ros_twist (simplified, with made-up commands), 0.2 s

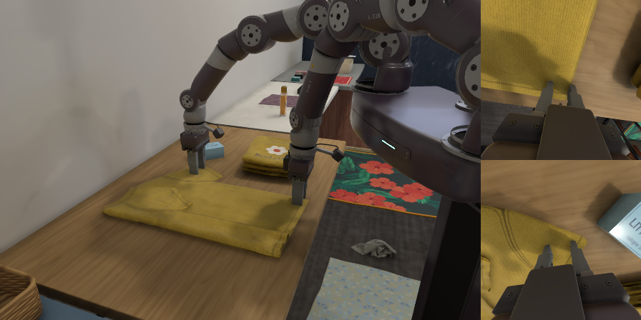R 508 -428 15, 0 0 -100, -43 -90 0, 37. L 229 -212 15, 1 -1 -100, -43 -90 0, 31. Base. Camera 457 640 504, -7 -91 -40, -100 8 0

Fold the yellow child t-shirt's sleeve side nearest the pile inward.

right_twist: {linear: {x: -0.005, y: 0.000, z: -0.004}, angular: {x: 0.00, y: 0.00, z: 0.00}}
right_gripper: {position: 0.034}
left_twist: {linear: {x: -0.002, y: 0.006, z: -0.009}, angular: {x: 0.00, y: 0.00, z: 0.00}}
left_gripper: {position: 0.028}
cmd_vel: {linear: {x: 0.000, y: 0.000}, angular: {z: 0.00}}
